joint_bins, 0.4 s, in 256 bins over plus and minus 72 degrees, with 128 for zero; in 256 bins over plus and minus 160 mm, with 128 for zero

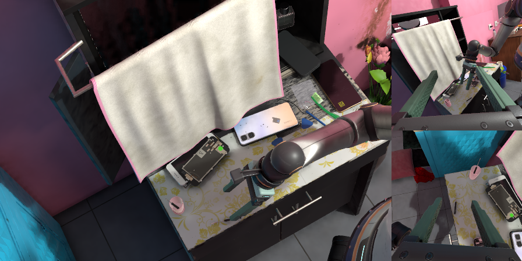R joints 22 25 -36 124 -155 91 22, 439 -90 125, 50 27 -82, 47 -88 0, 60. L joints 23 51 -8 107 134 -71 105, 403 156 350, 5 -100 -7, -97 -3 -24, 80. Torso joints 292. Camera 221 357 1518, 23 -39 -89, -95 -29 -12

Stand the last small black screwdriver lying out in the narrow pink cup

125 129 127 126 126 123 128 65 128 128 128 128 128 128 128 255 128
